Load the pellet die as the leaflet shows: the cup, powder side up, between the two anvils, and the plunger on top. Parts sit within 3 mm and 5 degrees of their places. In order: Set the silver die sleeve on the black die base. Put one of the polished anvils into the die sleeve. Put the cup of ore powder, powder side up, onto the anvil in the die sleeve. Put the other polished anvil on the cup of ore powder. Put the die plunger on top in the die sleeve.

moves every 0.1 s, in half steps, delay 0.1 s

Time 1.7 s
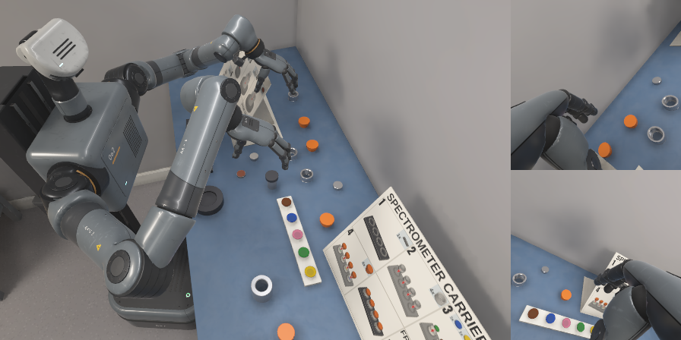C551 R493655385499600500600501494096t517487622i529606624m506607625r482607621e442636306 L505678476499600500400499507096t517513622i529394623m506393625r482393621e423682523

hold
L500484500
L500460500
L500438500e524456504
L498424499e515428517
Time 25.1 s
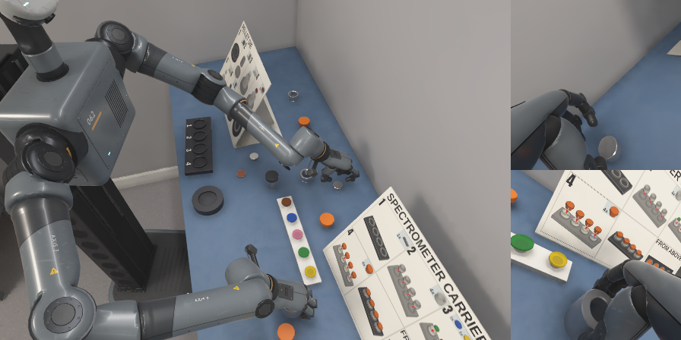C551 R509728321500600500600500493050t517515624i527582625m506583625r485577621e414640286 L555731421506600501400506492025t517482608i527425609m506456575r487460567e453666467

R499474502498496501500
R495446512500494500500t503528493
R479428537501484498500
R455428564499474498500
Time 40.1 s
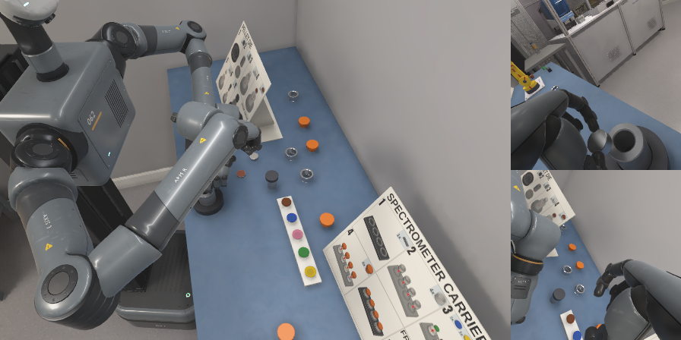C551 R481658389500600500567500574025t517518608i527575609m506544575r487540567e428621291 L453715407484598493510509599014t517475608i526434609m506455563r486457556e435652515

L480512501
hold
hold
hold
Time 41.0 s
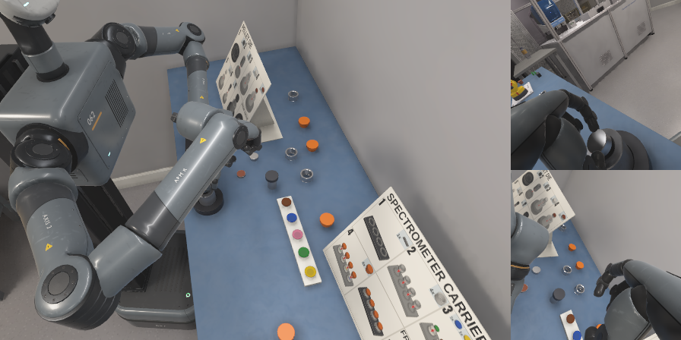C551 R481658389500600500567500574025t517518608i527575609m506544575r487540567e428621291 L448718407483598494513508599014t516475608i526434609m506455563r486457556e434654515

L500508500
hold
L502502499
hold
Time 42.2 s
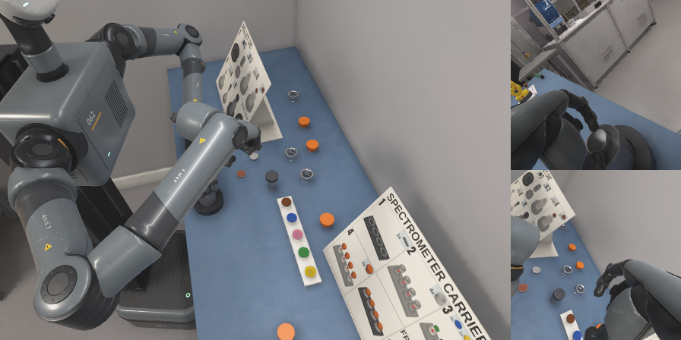C551 R481658389500600500567500574025t517518608i527575609m506544575r487540567e427621291 L448721407494599492514509599014t516475608i526434609m506455563r486457556e430655517

hold
hold
hold
Lt502492497i499508497
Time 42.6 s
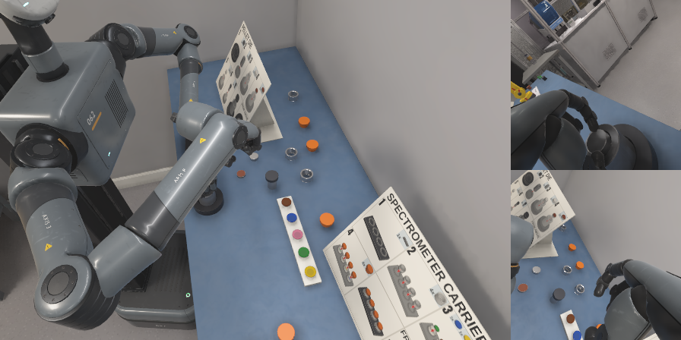C551 R481658389500600500567500574025t517518608i527575609m506544575r487540567e427621291 L448721407498600491514509599014t516475608i526434609m506455563r486457556e429656517

L501500502t499500500i500501500
Lt500501500i500499500
Lt500502500i500498499
Lt500503500i500498499
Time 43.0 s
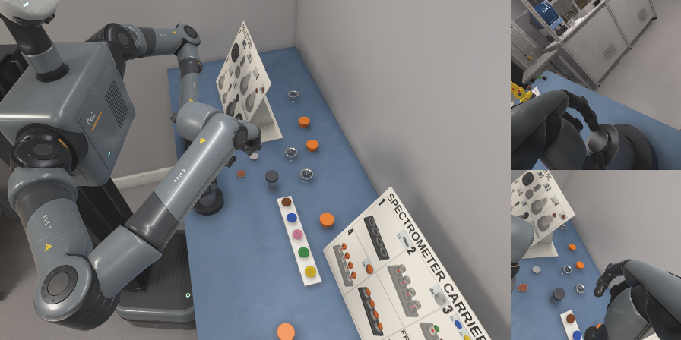C551 R481658389500600500567500574025t517518608i527575609m506544575r487540567e427621291 L448721407498600491514509599015t516475608i526433610m506455563r486457556e429656518

Lt500504500i500497500
L500500500t501506500i501495500m500501504r500501504
Lt501506501m500500506r500503506
Lt501504500m500500506r500503507
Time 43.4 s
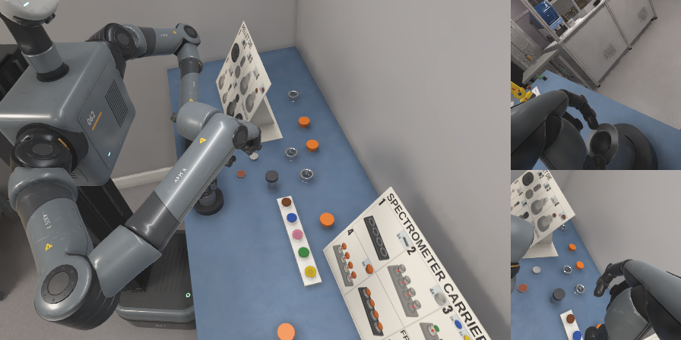C551 R481658389500600500567500574025t517518608i527575609m506544575r487540567e427621291 L448721407498600491514509599022t516481608i526428609m506456565r487458558e429656518

Lt501502500m500500506r500501506
L501498502m500500505r500500504
L508478506500496500500m500501504
L518456512500490500500t500498500r500500501
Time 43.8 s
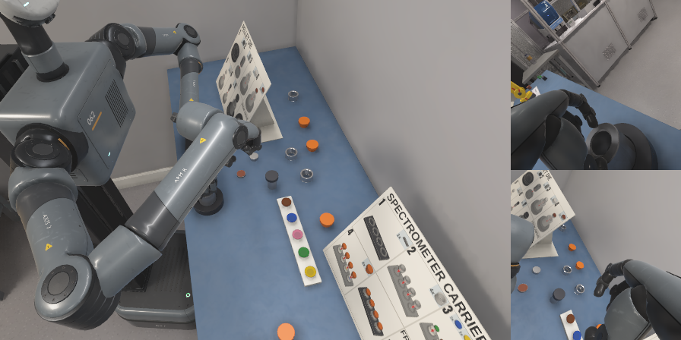C551 R481658389500600500567500574025t517518608i527575609m506544575r487540567e427621291 L448720407498600491514509599025t518483608i526427609m506456573r487460566e429655518

L533448522502480501500t500497500r500500501
L546450531502470501500m500500501
L555454537502466501500
L558458538502466501500
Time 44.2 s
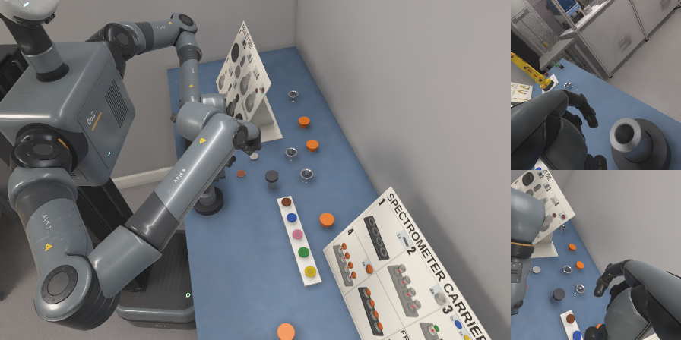C551 R481658389500600500567500574025t517518608i527575609m506544575r487540567e427621291 L456709413499600492497508600023t518481608i526427609m506457575r487460567e427649522

L558458540502464501500
L558460540502464501500e488458518
L558460540502466499500
R499502502 L560460540502466499500
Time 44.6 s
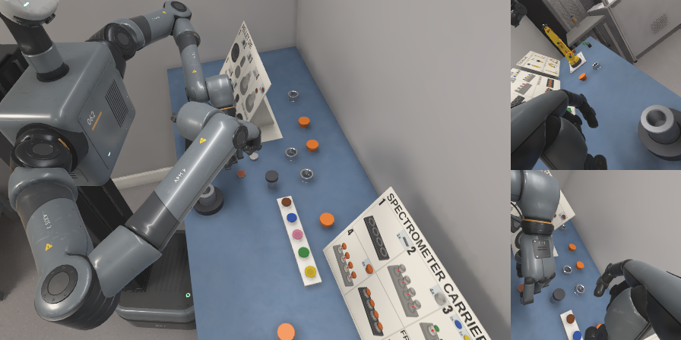C551 R481658389500600500567500574025t517518608i527575609m506544575r487540567e427621291 L469700422500600494470506595022t518481608i526427609m506456575r487460567e424640526

R498522515 L560462540502464501500
R496544530 L561460542504464501500
R494566545 L561460542504464501500
R492580554501500498500 L560460540502466501500
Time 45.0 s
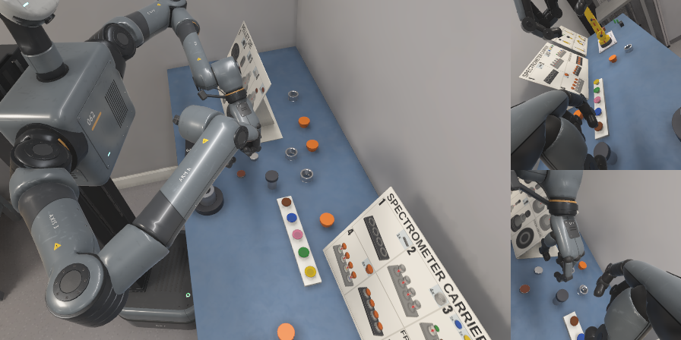C551 R480664393500600500567500574025t517518608i527575609m506544575r487540567e430623293 L482691431500600496446504584022t518481608i526427609m506456575r487460567e422634528

R491586558 L560460540502466499500
R491586558 L558460540504464499500
R491586558501500498500 L560460540502464501500
R491584558503500497500 L560462540502466501500
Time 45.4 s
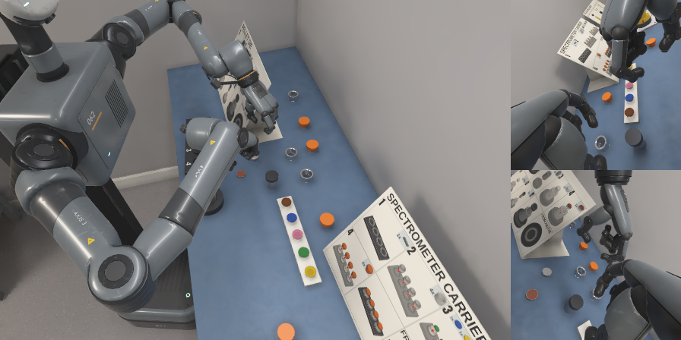C551 R478683406501600501567499574025t517518608i527575609m506544575r487540567e438632300 L495683440500600498426502567022t518481608i526427609m506456575r487460567e422630529

R491586558 L561470542502466501500
R491588558 L560482540502468499500
R491586558501500498500 L543502528502480499500
R491586558 L523522515502490499500
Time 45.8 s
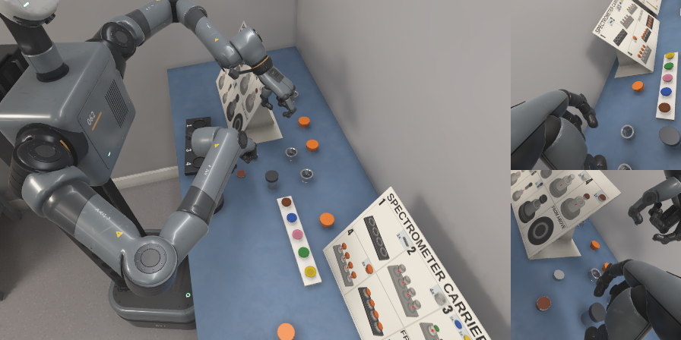C551 R476701419501600502567498574025t517518608i527575609m506544575r487540567e444643311 L508677448500600499412500547022t518481608i526427609m506456575r487460567e425629528

R490588556503500497500 L508520506
R490588555e498562552
R492586548
R493582537501502498500
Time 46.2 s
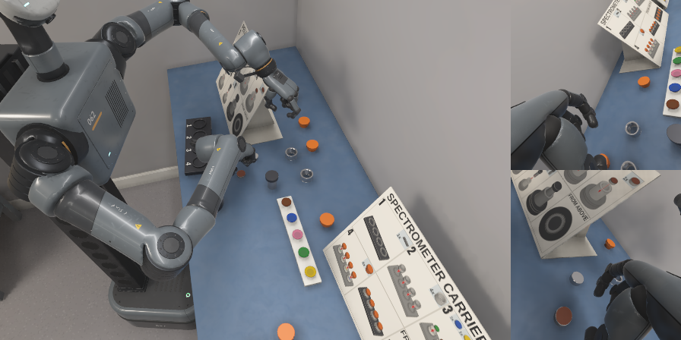C551 R474720431502600503567496574025t517518608i527575609m506544575r487540567e445656322 L510681450499600500411500545022t518481608i526427609m506456575r487460567e426631527

R496568522
R498548509501500498500
R501524502
hold
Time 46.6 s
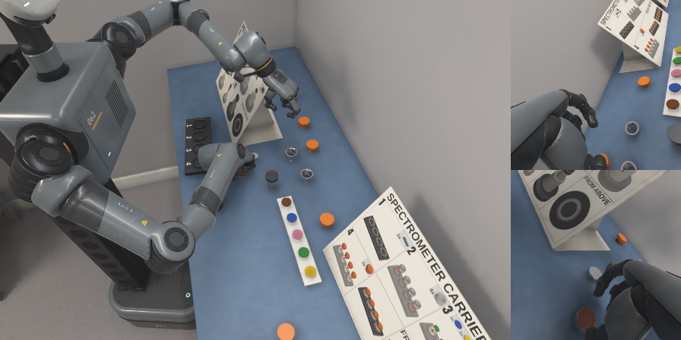C551 R473733436503600504567495574025t517518608i527575609m506544575r487540567e444663329 L510681450500600500411500545022t518481608i526427609m506456575r487460567e426631527

hold
hold
R499510496
R497522495
R497524497
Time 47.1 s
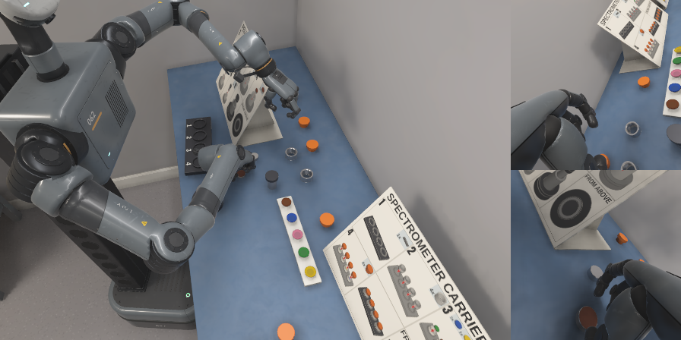C551 R473734435504600504567494574025t517518608i527575609m506544575r487540567e443664329 L510681450500600500411500545022t518481608i526427609m506456575r487460567e426631527

R498520499
hold
R500504500
hold
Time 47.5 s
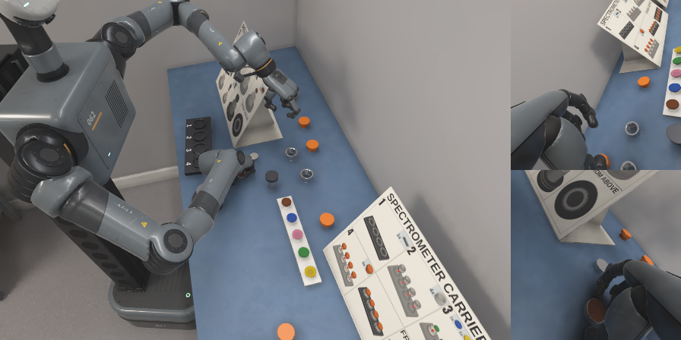C551 R473738435504600504567495574025t517518608i527575609m506544575r487540567e442665330 L510680450500600500411500545022t518481608i526427609m506456575r487460567e426631527

hold
R500496500t500505500i499495500
R500490500
Ri499495500
R500496500t500502500i499495500
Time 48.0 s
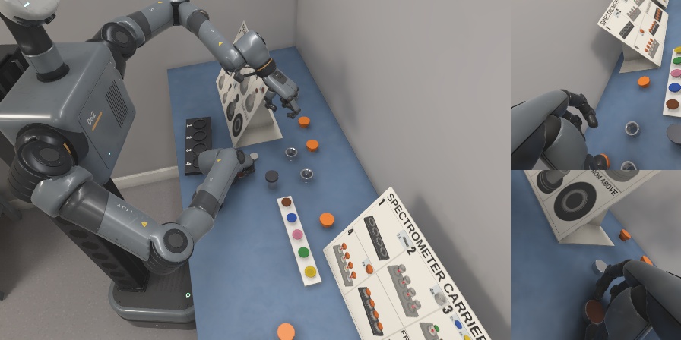C551 R473737435504600504567494574019t517521608i526571609m506544575r487540567e442665330 L510681450500600500411500545022t518481608i526427609m506456575r487460567e426631527

Rt500502500i499495500
Rt500502500i499494500
Rt500503500i499494500
Rt500501500i500499499
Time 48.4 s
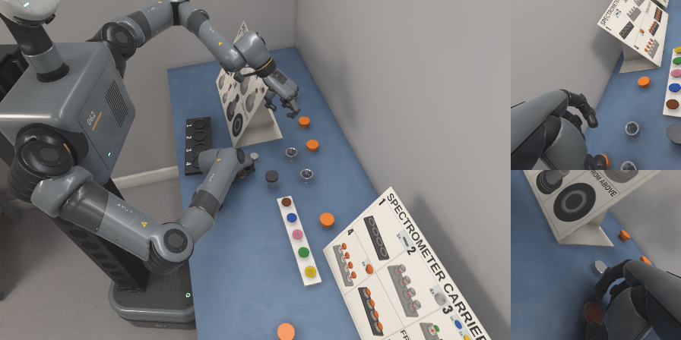C551 R473737435504600504567494574014t517524608i526565610m506544575r487540567e443665330 L510680450500600500411500545022t518481608i526427609m506456575r487460567e426631527

R499498498t501505498i500494496m500500499r500500498
R495480495501500502500t501511496i499489494m500500497r500500497e497496488
R489458489t502515494i499485492r500500497
R474446472503500503500m500500497r500500497
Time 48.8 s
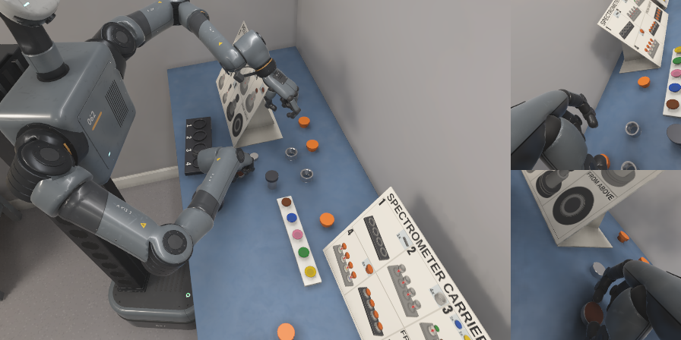C551 R472734434503600504567495574013t517524608i526565609m506544573r487540565e442664329 L510680450500600500411500545022t518481608i526427609m506456575r487460567e426631527

R457442456506500507500t503516493i499483491m500500497r500500497
R448446444506500509500m500500497r500500497
R445452440506500507500m500500497r500500497
R442456437506500507500
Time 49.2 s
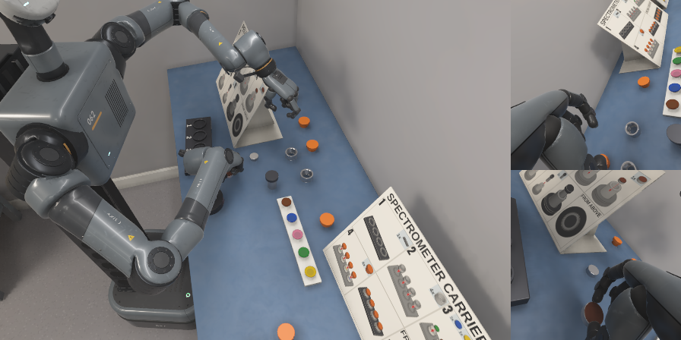C551 R463722424499600508568494574013t516525608i526565610m506544569r487540561e440659317 L510681450500600500411500545022t518481608i526427609m506456575r487460567e426631527

R440458438506500507500m500500497r500501497e456466427
R443466441504500507500e453468434
R449478448504500507500m500500497r500501498
R463500462503500505500
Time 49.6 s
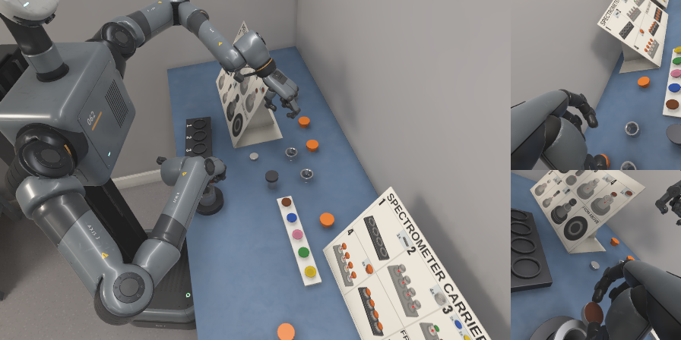C551 R450714411495599512568494573013t516525608i526565610m506544566r487541558e431652301 L510681449500600500411500545022t518481608i526427609m506456575r487460567e426631527

R480516479
R492516492m500501498r500501499
R498506499501500502500
hold
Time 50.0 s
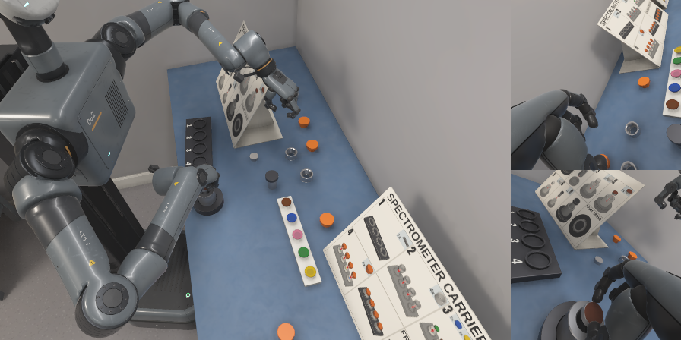C551 R446716407494599514568494573014t516525608i526565610m506545564r487542557e425650296 L510680450500600500411500545022t518481608i526427609m506456575r487460567e426631527

hold
R500508500497500503500
R501514502495498505500
R501514502
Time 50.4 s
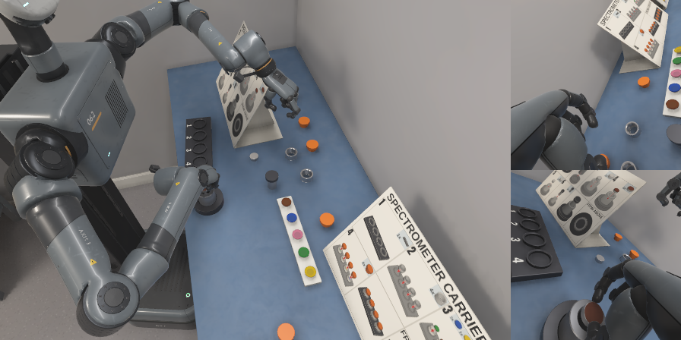C551 R446717407492599512568497573014t516525608i526565610m506545563r486542556e425650296 L510680449500600500411500545022t518481608i526427609m506456575r487460567e426631527

R502510499
hold
R499502498
R501502498
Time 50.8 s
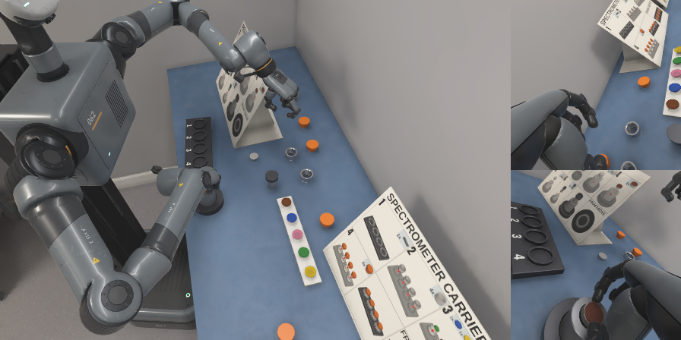C551 R446719407491599512568498574014t516525608i526565610m506545563r486542556e426650297 L510680450500600500411500545022t518481608i526427609m506456575r487460567e426631527

hold
R502502499498500499500
R500502500495500495500
R498502501491500490500
